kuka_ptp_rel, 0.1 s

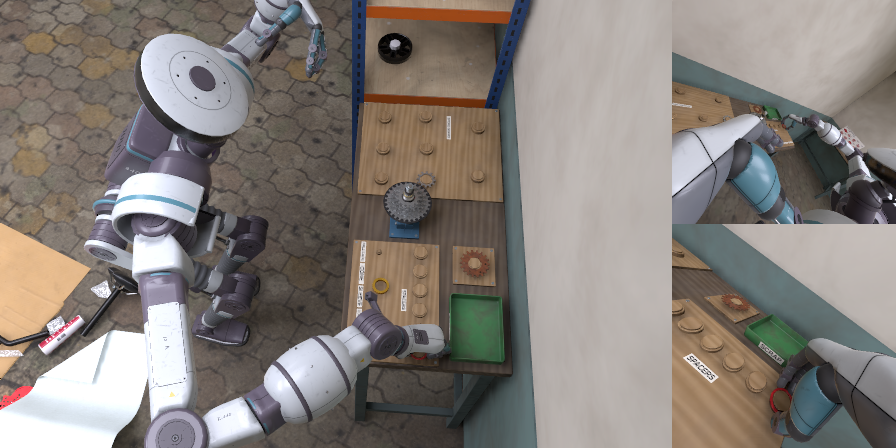R joints 132 75 -101 119 67 -54 39, 706 -336 830, 0 1 -100, 97 23 0, 38, tips 21 27 153, 34 86 155, 9 84 154. L joints 35 54 59 141 141 -87 73, 296 269 1151, -40 -86 -32, -92 35 20, 119, tips 21 14 152, 30 -130 154, 6 -130 154. Torso joints 276. Base. Camera 604 -827 2341, -9 47 -88, 99 14 -2

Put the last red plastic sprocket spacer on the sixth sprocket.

R: PTP_REL {A1 0.08, A2 -0.02, A3 0.13, A4 0.01, A5 0.17, A6 -0.17, A7 -0.06}
R: GRIP(23.2)
